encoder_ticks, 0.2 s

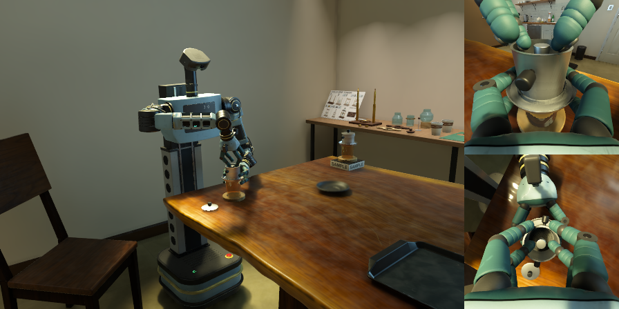R joints 95 36 -96 94 -66 76 -152, 460 -56 167, -17 35 -92, 90 44 0, 21, tips 19 -19 131, 19 19 131, -19 19 131, -19 -19 131. L joints 2 16 -35 107 -109 26 -145, 466 -72 95, 51 -85 -10, -86 -52 0, 56, tips 19 36 131, 19 -37 131, -19 -40 131, -19 40 131. Torso joints 636. Base. Camera 1711 -1025 609, -77 59 -25, 62 79 -5
3133,2458,961,3115,1297,2909,321,21,19,-19,131,19,19,131,-19,19,131,-19,-19,131,2076,2228,1655,3260,803,2344,393,56,19,36,131,19,-37,131,-19,-40,131,-19,40,131,636,0,0,2048

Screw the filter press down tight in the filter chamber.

3127,2451,960,3107,1297,2914,301,10,19,-13,131,19,14,131,-19,14,131,-19,-14,131,2076,2228,1655,3260,806,2343,390,41,19,25,130,19,-15,127,-19,-15,127,-19,15,127,636,0,0,2048
